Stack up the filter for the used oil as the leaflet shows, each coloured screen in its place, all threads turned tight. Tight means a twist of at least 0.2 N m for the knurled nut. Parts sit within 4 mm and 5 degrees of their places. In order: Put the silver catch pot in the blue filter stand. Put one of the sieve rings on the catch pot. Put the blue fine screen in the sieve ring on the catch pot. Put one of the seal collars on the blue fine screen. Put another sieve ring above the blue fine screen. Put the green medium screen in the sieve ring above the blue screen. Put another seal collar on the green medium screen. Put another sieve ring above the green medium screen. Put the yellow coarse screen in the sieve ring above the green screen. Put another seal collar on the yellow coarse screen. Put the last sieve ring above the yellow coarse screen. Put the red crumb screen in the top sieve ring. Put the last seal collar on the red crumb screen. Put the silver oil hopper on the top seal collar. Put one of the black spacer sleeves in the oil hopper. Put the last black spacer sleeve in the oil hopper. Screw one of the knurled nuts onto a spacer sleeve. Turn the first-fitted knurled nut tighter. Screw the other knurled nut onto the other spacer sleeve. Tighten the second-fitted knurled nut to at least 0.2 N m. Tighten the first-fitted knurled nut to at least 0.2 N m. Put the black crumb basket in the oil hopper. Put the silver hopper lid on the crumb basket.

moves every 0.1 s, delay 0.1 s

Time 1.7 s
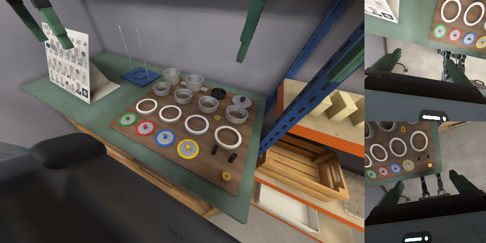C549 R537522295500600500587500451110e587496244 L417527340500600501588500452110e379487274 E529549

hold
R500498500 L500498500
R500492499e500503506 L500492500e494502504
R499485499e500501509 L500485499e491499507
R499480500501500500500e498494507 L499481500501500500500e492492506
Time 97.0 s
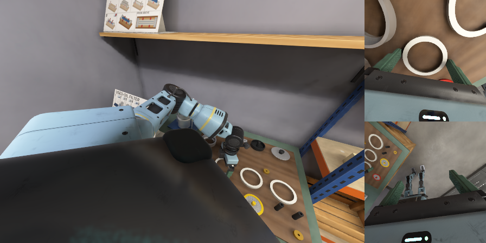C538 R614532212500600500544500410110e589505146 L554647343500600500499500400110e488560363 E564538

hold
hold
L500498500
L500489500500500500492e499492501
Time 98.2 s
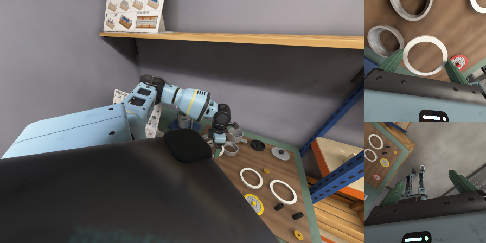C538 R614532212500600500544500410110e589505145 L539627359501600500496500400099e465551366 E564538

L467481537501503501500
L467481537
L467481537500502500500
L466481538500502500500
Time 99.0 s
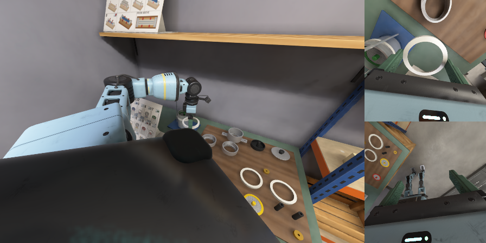C538 R614532212500600500544500410110e589505146 L508610392501600500489500401099e437550361 E564538

L471482538501502500500
L481486541
L494490541501501501500
L502495530
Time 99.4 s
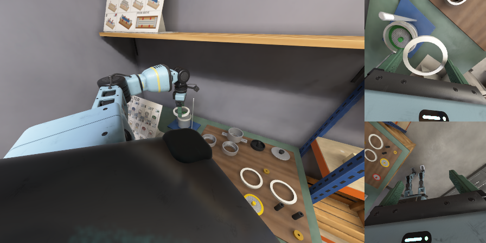C538 R614532212500600500544500410110e589505146 L496602409501600499487500401099e436549361 E564538

L506499519
L509503518e520495506
L511509521e525494506
L510520519
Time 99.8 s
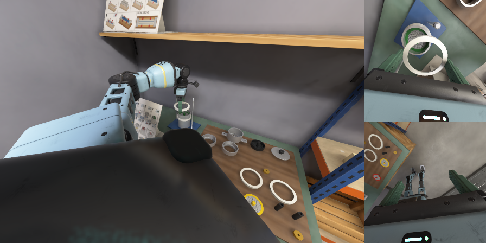C538 R614532212500600500544500410110e589506146 L497602420500600500486500401099e445548364 E564538

L508531514500500500500
L504526508
L501517502
L500508499
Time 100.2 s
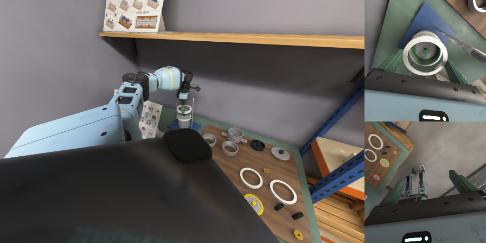C538 R614532212500600500544500410110e589505145 L500612426500600500486500401099e454549365 E564538

L500502499
hold
hold
L500500500
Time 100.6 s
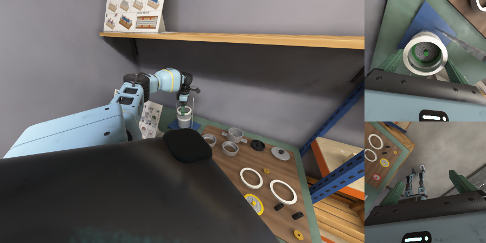C538 R614532212500600500544500410110e589505146 L501614426500600500486500401099e454549366 E564538

L500502499
L501504498
L501505499
L500505500
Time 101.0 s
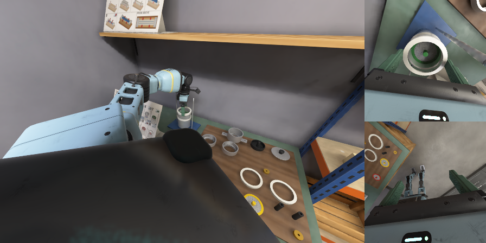C538 R614532212500600500544500410110e589505146 L501615426500600500486500401099e454549366 E564538

L500506500
L500506500
L500504500
L500503500
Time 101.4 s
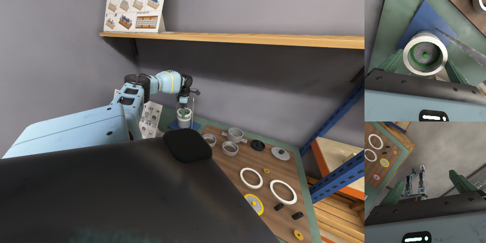C538 R614532212500600500544500410110e589505146 L501618426500600500486500401099e454550366 E564538

L500503500
L500502500
L500501500
hold
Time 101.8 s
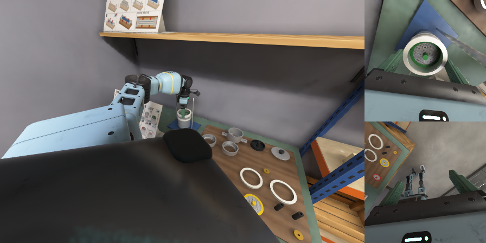C538 R614532212500600500544500410110e589505146 L501619426500600500486500401099e455550366 E564538

hold
L500501500500500500511
hold
hold
hold
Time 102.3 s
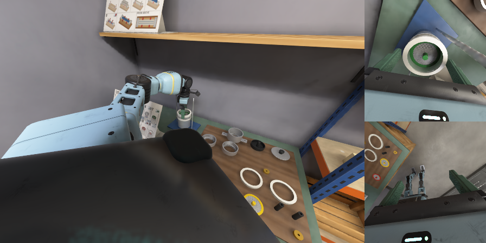C538 R614532212500600500544500410110e589505146 L501619426500600500486500401110e455550366 E564538

L500494500
L500484500
L500473498
L499463493
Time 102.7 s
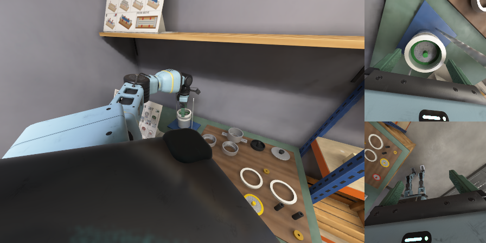C538 R614532212500600500544500410110e589505146 L501614425500600500486500401110e454550366 E564538

L496464481
L493477466
L495489456500500500496
L500495451
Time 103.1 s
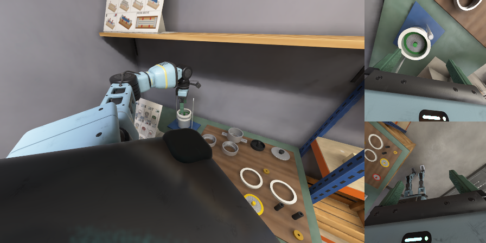C538 R614532212500600500544500410110e589505146 L499602415500600500486500401110e444548364 E564538

L509497455499499500500
L520497465
L523497478499499500500
L517498489
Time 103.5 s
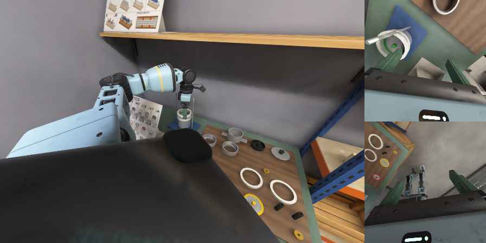C537 R614532212500600500544500410110e589505146 L505600398500600501487501401106e436549361 E564538

L515499493499499500500
L521499490
L532501486500498500500
L541505483500498500500e531492508
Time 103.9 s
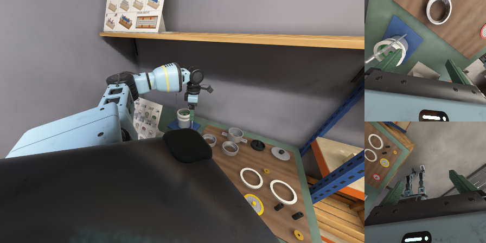C538 R614532212500600500544500410110e589505146 L514599394500600500489500401106e442548363 E564538

L545510481500498500500
L545514481500497500500
L543519480499498500500
L543519480500498499500
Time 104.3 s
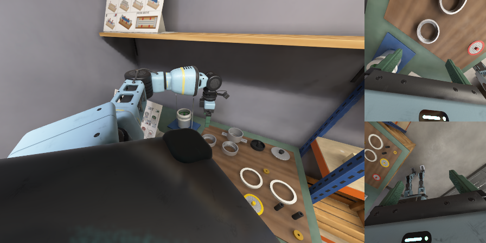C538 R614532212500600500544500410110e589505146 L533604386500600500492500400106e457546366 E564538

L543518481500497499500
L543518481
L543519481500498500500
L544519480500497500500e544504492
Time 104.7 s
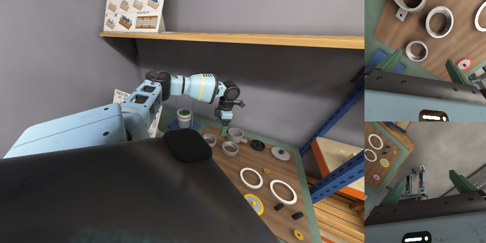C538 R614532212500600500544500410110e589505146 L550611378500600500495500400106e475547366 E564538

L539522483e540505491
L529528487500499499500e531510491
L517529492
L507521497
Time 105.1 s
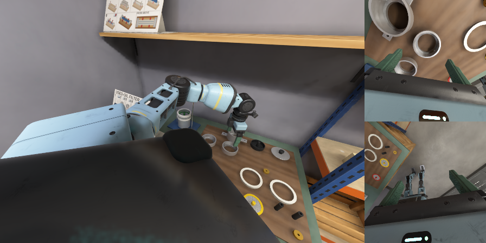C538 R614532212500600500544500410110e589506146 L568624370500600500499500400106e492550363 E564538

L500514499
hold
hold
hold
hold
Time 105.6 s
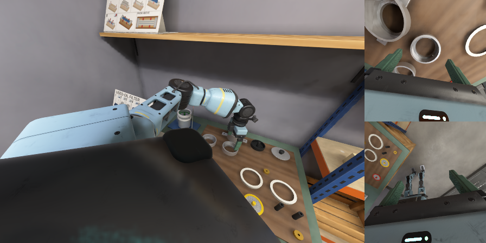C538 R614532212500600500544500410110e589506146 L569628370500600500499500400106e495553361 E564538

L499509500
L499518500
L499526499
L500528499
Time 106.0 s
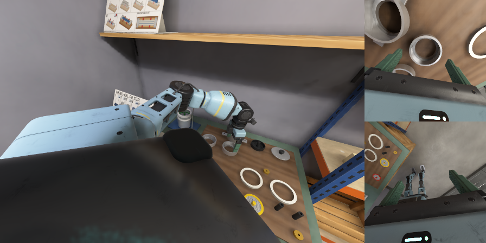C538 R614532212500600500544500410110e589506146 L569634370500600500499500400106e496555361 E564538

L500524500
L500515500
L500506500
hold
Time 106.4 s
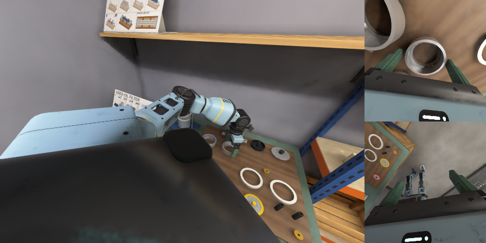C538 R614532212500600500544500410110e589506146 L569642370500600500499500400106e497560360 E564538

L500500500
L500500500500500500476
hold
hold
hold
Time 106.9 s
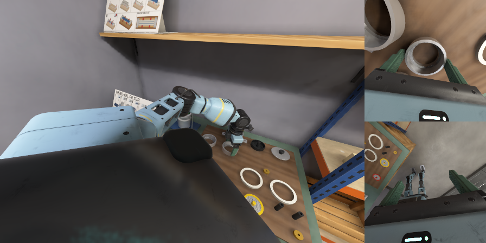C538 R614532212500600500544500410110e589506146 L569643370500600500499500400089e497561360 E564538

L500498500
L500489500500500500492
L497477501e494486504
L486467506e482480509
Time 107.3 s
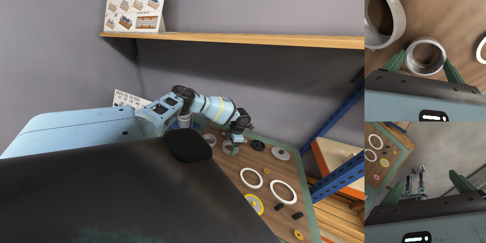C538 R614532212500600500544500410110e589506146 L569641370500600500499500400089e497560360 E564538

L473463511500501501500
L462469516500502501500
L457474519500502500500
L454478520500502500500
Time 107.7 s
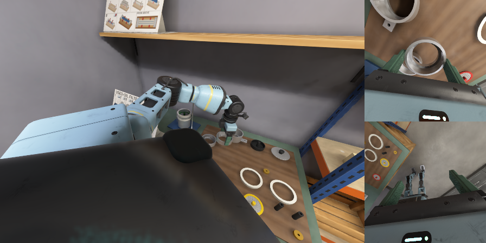C538 R614532212500600500544500410110e589506146 L556625375500600500497500400089e484552365 E564538

L454478520500503500500
L454478520
L455478519500502501500
L455478519500503501500
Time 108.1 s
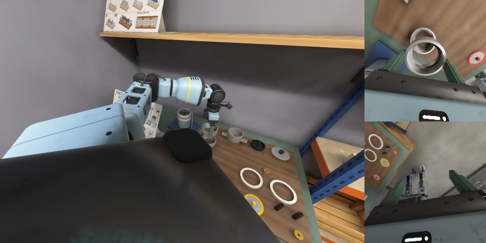C538 R614532212500600500544500410110e589506146 L537617383501600500494500400089e463549366 E564538

L456478520500503500500
L454479521500502500500
L455480520500502500500
L461485517500502500500
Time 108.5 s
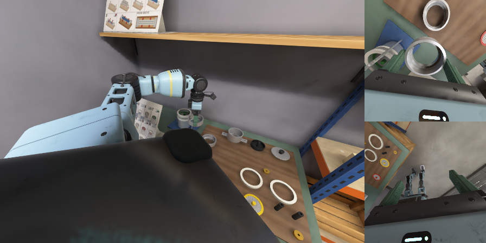C538 R614532212500600500544500410110e589506146 L514606393501600500489500401089e445549364 E564538

L469490515
L480494511500501501500
L488496509
L487497518
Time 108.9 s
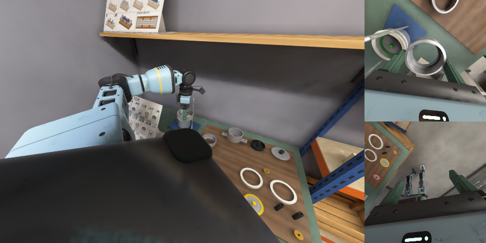C538 R614532212500600500544500410110e589506146 L502602398500600500487500401089e435549360 E564538

L485496531500501500500
L494498544
L505501550
L509508545e538494511
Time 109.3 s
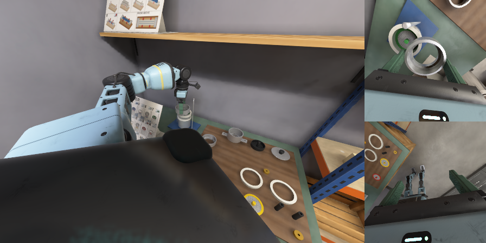C538 R614532212500600500544500410110e589506146 L498601413500600499486499401089e439549362 E564538

L508515535
L505516521
L501516507
L500509501
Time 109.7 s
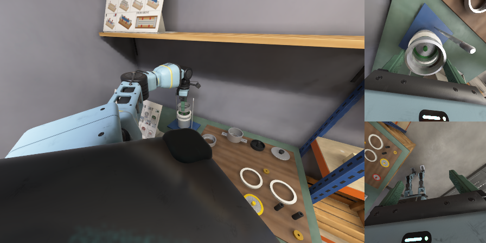C538 R614532212500600500544500410110e589505145 L500606426500600499486499401089e453547365 E564538

hold
hold
hold
hold
L500501500
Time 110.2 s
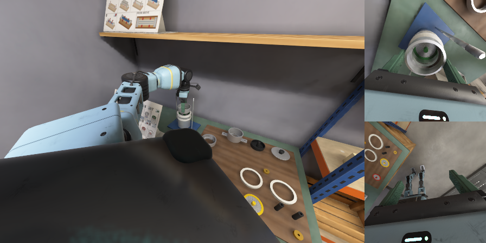C538 R614532212500600500544500410110e589505146 L500609426500600500486500401089e453548365 E564538

L501503499
L501505498
L500505499
L499505500
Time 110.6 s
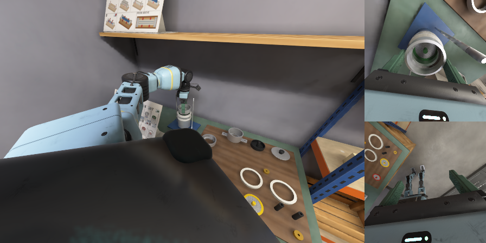C538 R614532212500600500544500410110e589505146 L501610426500600500486500401089e453548365 E564538

L500505500
L500505500
L500505499
L500504499
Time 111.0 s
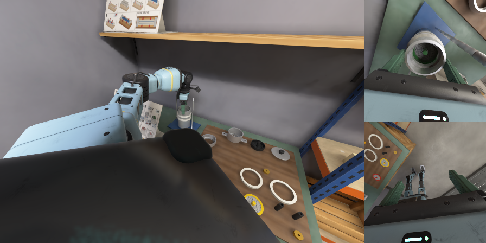C538 R614532212500600500544500410110e589505146 L501612426500600500486500401089e453549365 E564538

L500503500
hold
hold
hold
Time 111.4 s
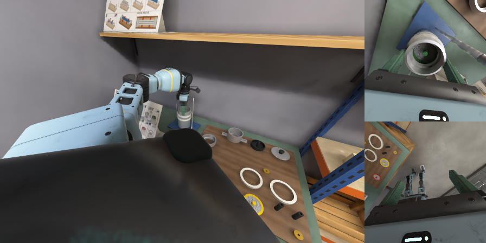C537 R614532212500600500544500410110e589505146 L501614426500600500486500401089e453549366 E564538

L500500500
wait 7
L500500500500500500517
hold
hold
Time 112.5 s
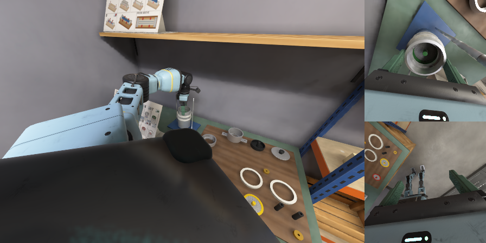C538 R614532212500600500544500410110e589505146 L501614426500600500486500401091e453549366 E564538

hold
L500498500
L500489500
L500480497
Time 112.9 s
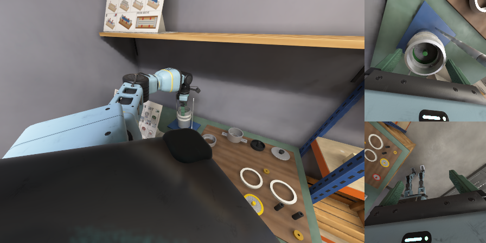C538 R614532212500600500544500410110e589505146 L501614425500600500486500401106e453549366 E564538

L498473486
L497472474
L497482461
L500495451500500500460
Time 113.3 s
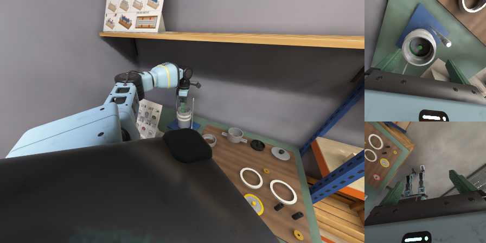C538 R614532212500600500544500410110e589505145 L500604421500600500486500401106e446548364 E564538

L508502449500500500460
L516505451499500500460
L523508453499500500460
L528509455499500500460
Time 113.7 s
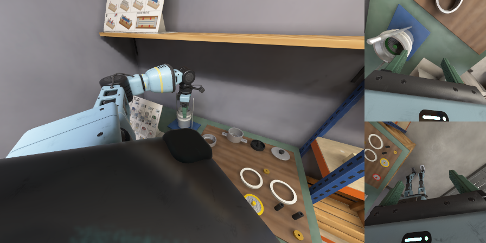C538 R614532212500600500544500410110e589505146 L504602399500600501486501401075e436549361 E564538

L530509457499500500470
L530509457
L529509457
L529508457499500500500e524496507
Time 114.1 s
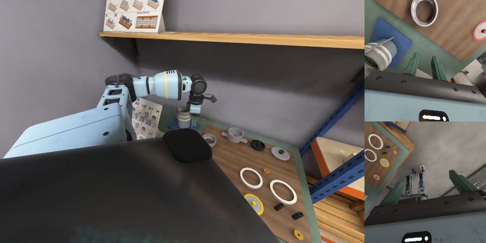C538 R614532212500600500544500410110e589505146 L516606379500600501486501401031e441549363 E564538

L529508457
L530507457
L529509457
L529509458499500500500
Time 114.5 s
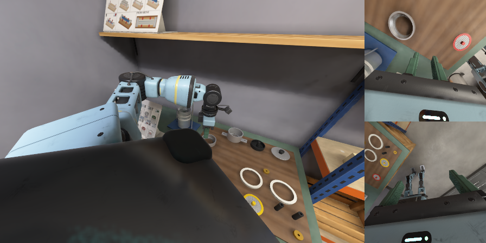C538 R614532212500600500544500410110e589505146 L528609363500600501486501401031e453547365 E564538

L529508458e539497502
L529508458e543497499
L529507459e543499497
L528508458e544501494
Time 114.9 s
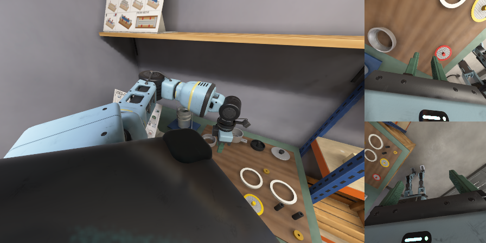C538 R614532212500600500544500410110e589505146 L543613342500600501486501401031e471547366 E564538

L528508458e546502491
L530507459e546503488
L529509459e546504485
L529508459e545504482
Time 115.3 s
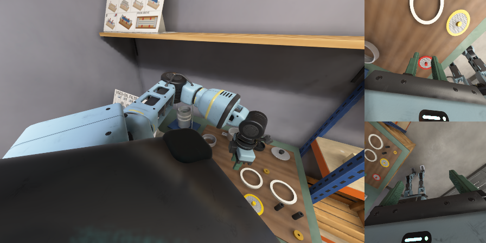C538 R614532212500600500544500410110e589506146 L555616326500600500486500401031e492548363 E564538

L529509458e544505479
L528510460
L522516469
L515523478
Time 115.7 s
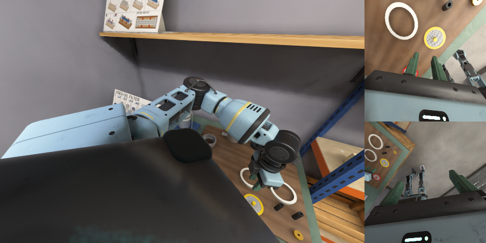C538 R614532212500600500544500410110e589505146 L570621305500600500486500401031e512550353 E564538

L507522489
L502516497
L500508501
hold
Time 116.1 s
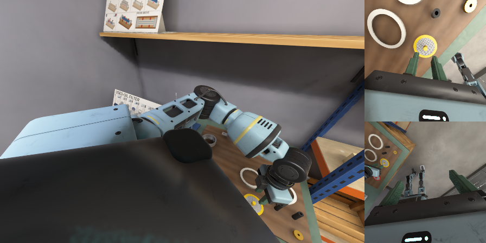C538 R614532212500600500544500410110e589505146 L573629299500600500486500401031e518556348 E564538

L500500500
hold
L500502500
L500510500
L500520499
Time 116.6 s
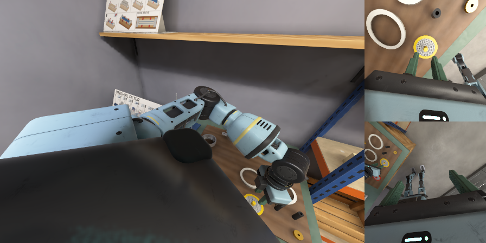C538 R614532212500600500544500410110e589505146 L574630299500600500486500401031e518556349 E564538

L499528499e503512496
L499531499e503513495
L500525500
L500515500499500500500
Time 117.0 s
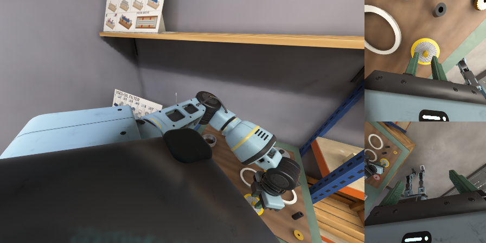C538 R614532212500600500544500410110e589505146 L573642299500600500486500401031e519561347 E564538

L500507500
hold
hold
L500500500500500500477
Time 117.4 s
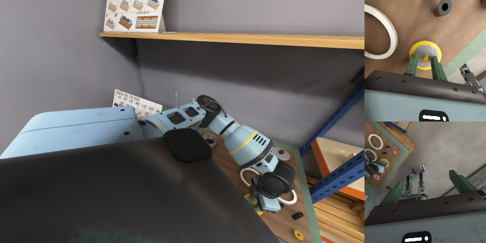C538 R614532212500600500544500410110e589505146 L574646299500600500486500401031e519564346 E564538

hold
hold
hold
L500497500
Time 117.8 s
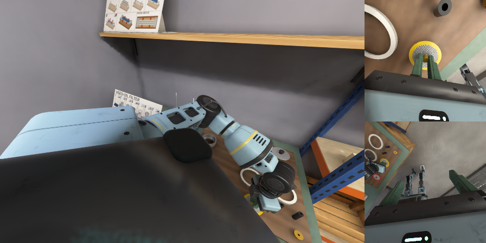C538 R614532212500600500544500410110e589506146 L574646299500600500486500401013e519564346 E564538

L500487500
L497477504
L489470515
L481470527
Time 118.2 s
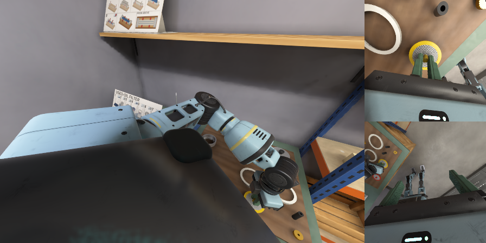C538 R614532212500600500544500410110e589506146 L572639300500600500486500401013e518561348 E564538

L475476537e465481525
L471483542
L470486543
L470486543
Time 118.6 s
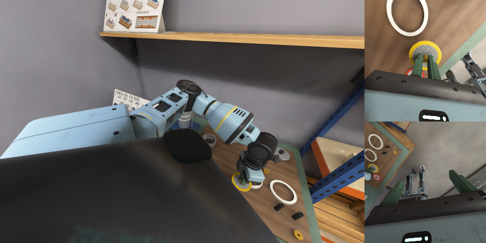C538 R614532212500600500544500410110e589506145 L561629317500600499486499401013e502553358 E564538

L470486543
L470487543e453491511
L470487544501500500500e453491508
L471486543
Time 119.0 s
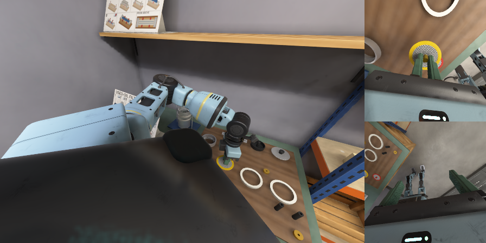C538 R614532212500600500544500410110e589506146 L547623336500600499486499401013e481550365 E564538

L470487544
L471486544
L470486544
L470487543
